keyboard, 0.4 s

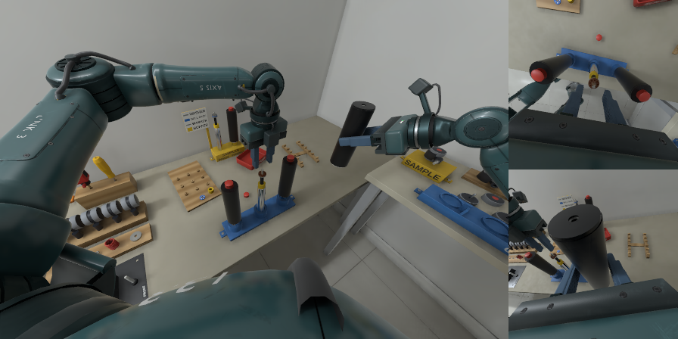R 251 244 381, -58 51 64, 74 0 67, 49. L 23 317 372, 0 100 0, 86 0 50, 36. Base. Head 15 43. Camera 602, 0 69 73, 100 0 0

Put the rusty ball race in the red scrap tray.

R> x10 L> d1 f8
